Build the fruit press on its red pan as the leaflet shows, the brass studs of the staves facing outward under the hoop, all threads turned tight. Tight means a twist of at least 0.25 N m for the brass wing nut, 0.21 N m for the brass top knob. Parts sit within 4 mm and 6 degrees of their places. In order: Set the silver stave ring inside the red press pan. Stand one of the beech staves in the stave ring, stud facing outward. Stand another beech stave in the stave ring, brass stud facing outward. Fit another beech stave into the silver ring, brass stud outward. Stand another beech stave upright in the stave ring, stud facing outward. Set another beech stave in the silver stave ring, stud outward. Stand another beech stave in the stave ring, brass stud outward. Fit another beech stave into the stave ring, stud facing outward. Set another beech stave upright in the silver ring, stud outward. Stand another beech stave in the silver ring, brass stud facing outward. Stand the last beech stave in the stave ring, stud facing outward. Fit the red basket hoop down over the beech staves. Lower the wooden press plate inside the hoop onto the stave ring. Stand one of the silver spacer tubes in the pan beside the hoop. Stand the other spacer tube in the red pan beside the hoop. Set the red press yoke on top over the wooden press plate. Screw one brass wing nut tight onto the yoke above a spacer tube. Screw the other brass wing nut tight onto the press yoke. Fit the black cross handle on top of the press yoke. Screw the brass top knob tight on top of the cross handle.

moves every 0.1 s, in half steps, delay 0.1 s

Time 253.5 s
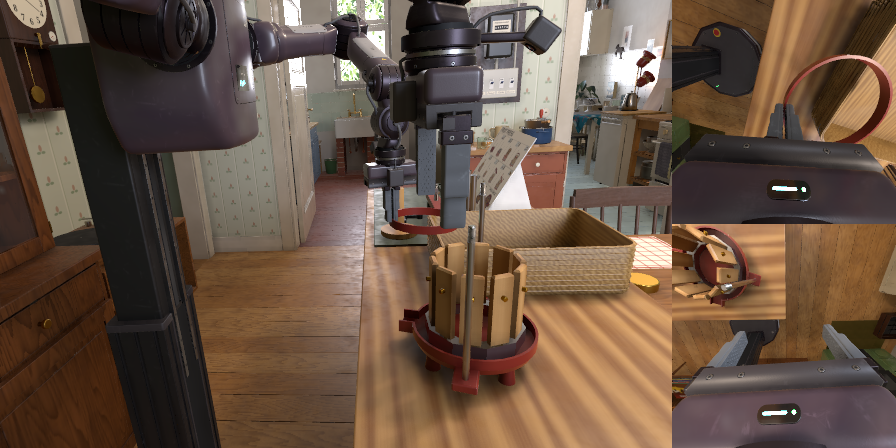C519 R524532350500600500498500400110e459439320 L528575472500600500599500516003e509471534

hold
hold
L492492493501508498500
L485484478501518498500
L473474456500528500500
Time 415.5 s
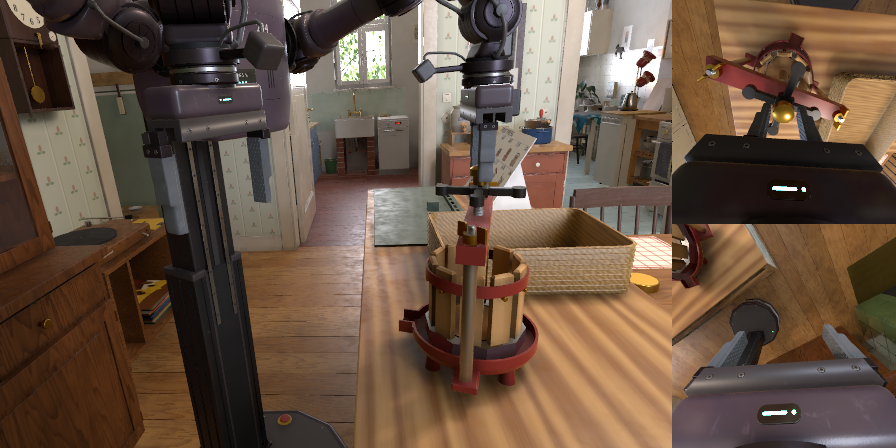C519 R468532355500600500446500416110e397438363 L552537401500600501511499599030e532456472

hold
L496498505498526499500
L496498505500572500500e487484493
L496498505500604500500
L496498505500616500500
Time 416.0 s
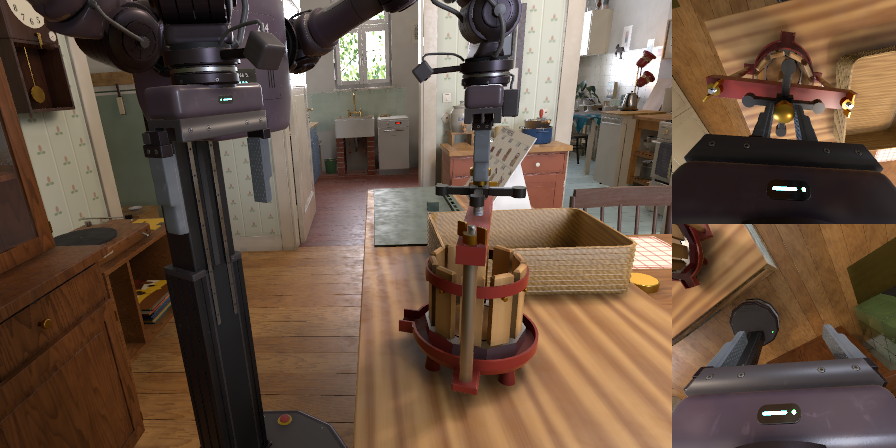C519 R468532355500600500446500416110e397438363 L552537401500600500545500589028e532454473

L496498505500614500500
L496498505500614500500
L496498505500614500500e480478491
L496498505500614500500
L496498505500614500500e491496490
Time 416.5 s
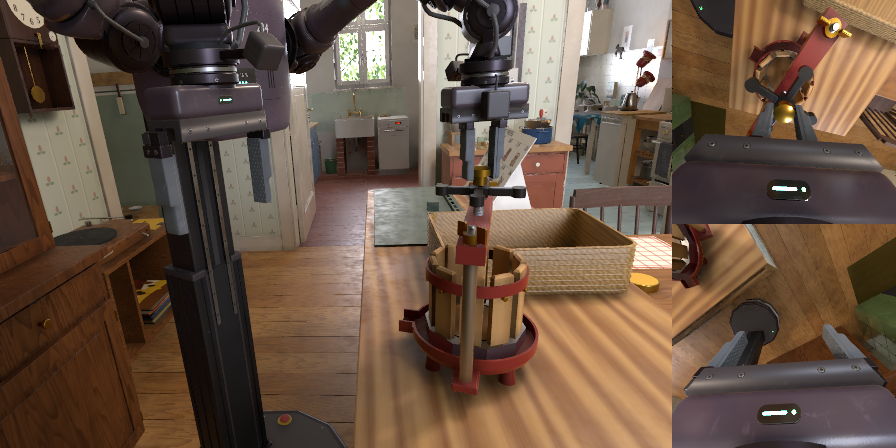C519 R468532355500600500446500416110e397438363 L552537401500600500600500500028e529448473

L497498508500616500500e498506493
L497498508500616500500e496506492
L497498508500614500500e494504492
L497498508500614500500e496504492
L497498508500614500500e497506490
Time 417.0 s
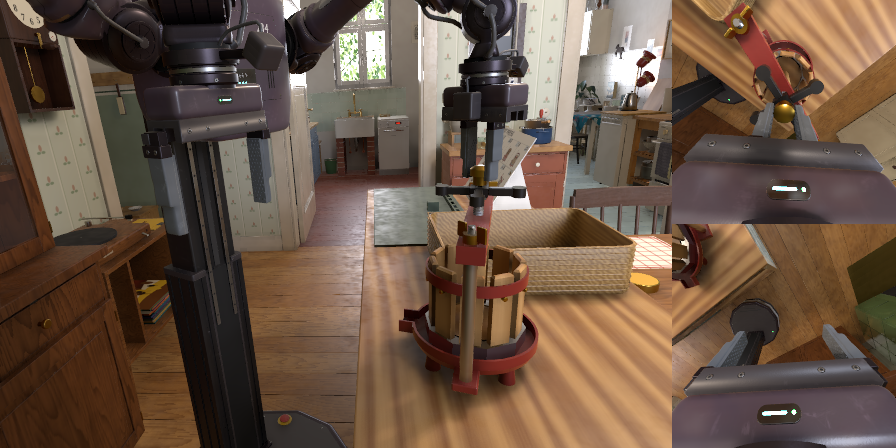C519 R468532355500600500446500416110e397438363 L552537401500600499545500411028e528446473

L497498508500614500500e496508488
L498498506500614500500e495508490
L498498506500614500500e495508490
L498498506500614500500e494506492
L498498506500614500500e496506492
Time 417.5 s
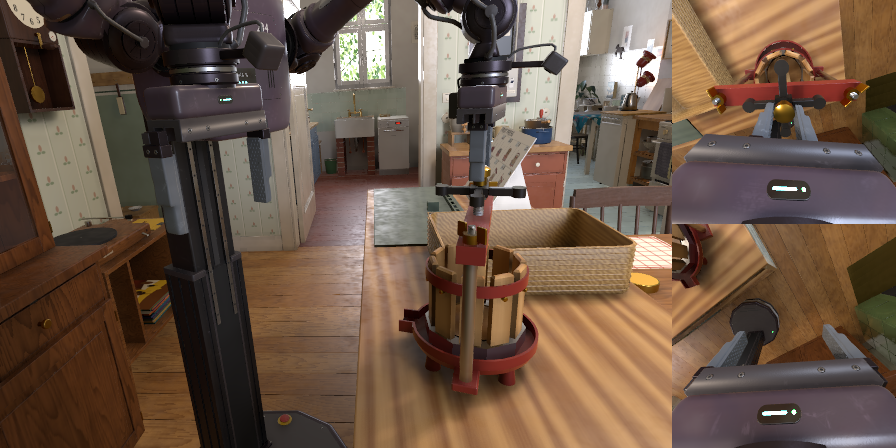C519 R468532355500600500446500416110e397438363 L552537401500600500433500426028e528446473

L498498506500614500500e496506492
L498498506500614500500e497508490
L498498506500616500500e495508490
L498498506500616500500e494506492
L498498506500614500500e495506490
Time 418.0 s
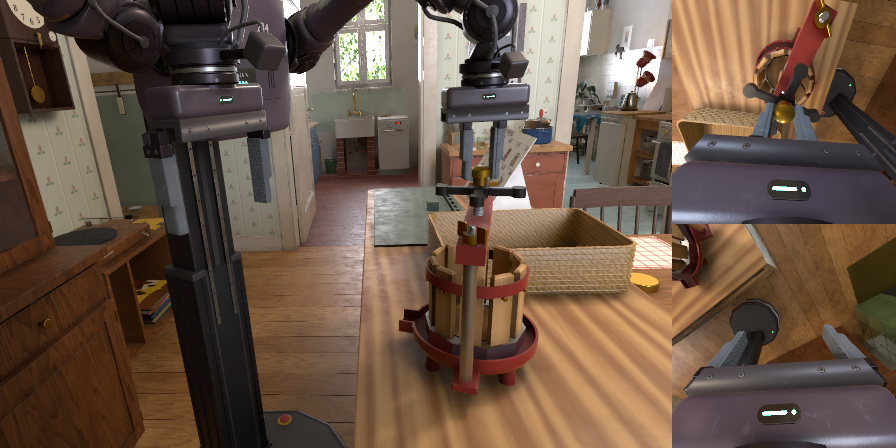C519 R468532355500600500446500416110e397438363 L552537401500600500401500516028e528446473

L498498506500614500500e495506490
L498498506500614500500
L499498504500616500500
L499498504500616500500
L497498503500612500500
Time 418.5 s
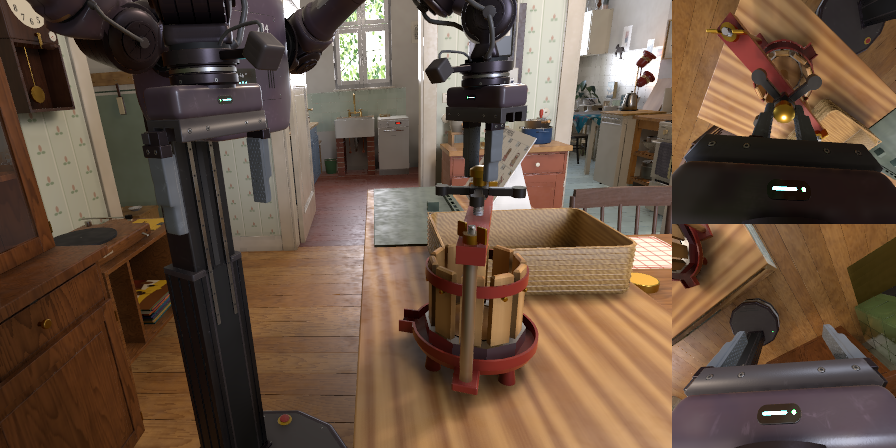C519 R468532355500600500446500416110e397438363 L552537401500600500470500595028e526444472

L497498503500604500500
L496498505500588500500
L496498505500548500500
L498498506500514500500
hold
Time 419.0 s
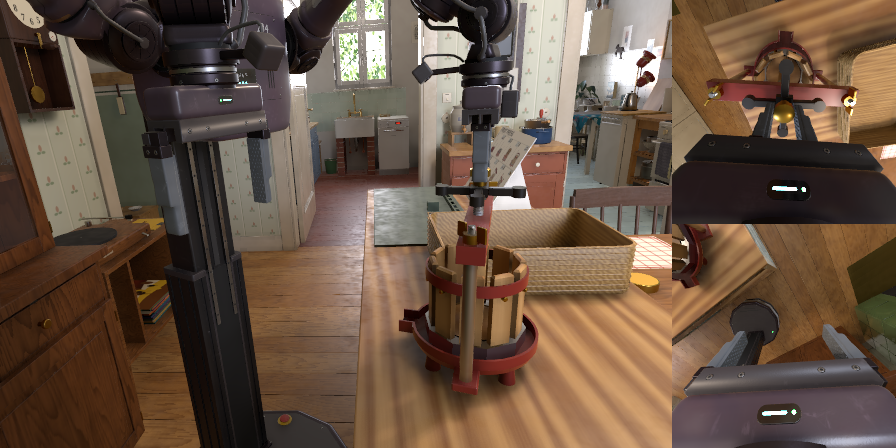C519 R468532355500600500446500416110e397438363 L552537401501600500541500591028e521438472

hold
L498498506500498500510
hold
hold
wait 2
L499500504500500500500
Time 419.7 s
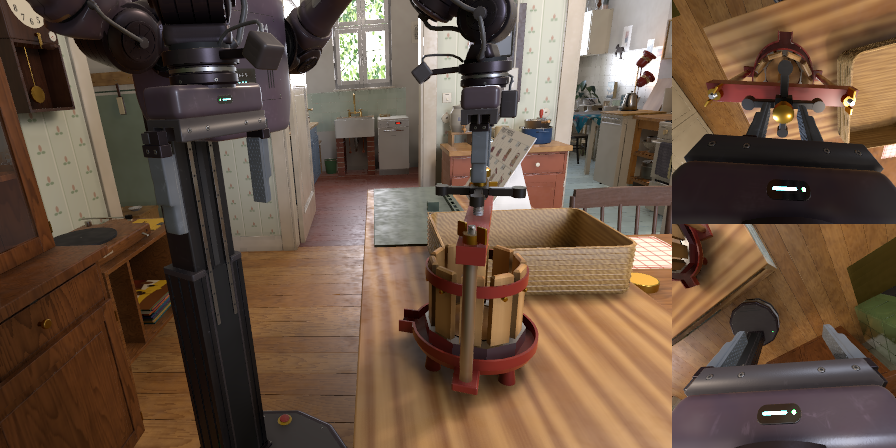C519 R468532355500600500446500416110e397438363 L552537401501600500541500591038e521438472

L499500504500486500500
L499498504500442500500
L501498504500402500500
L499500504500388500500
L499500504500386500500e524538498
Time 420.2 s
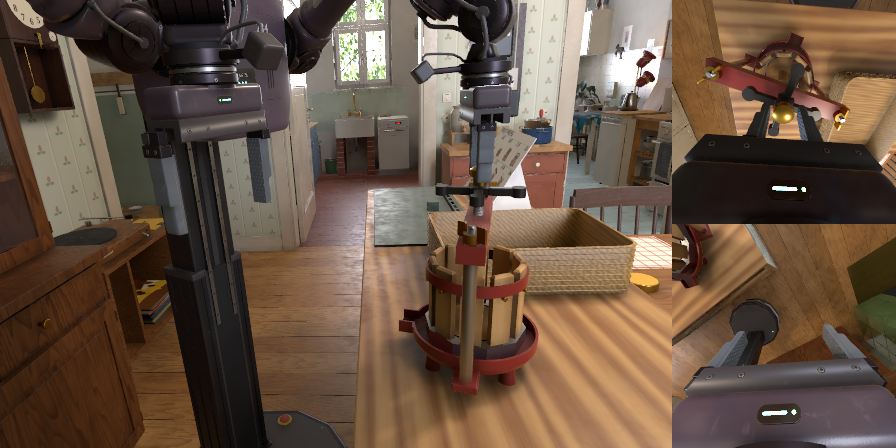C519 R468532355500600500446500416110e397438363 L552537401500600501490499600038e524442472

L498498506500386500500
L498498506500386500500
L498498506500386500500
L498498506500386500500
L498500506501386498500
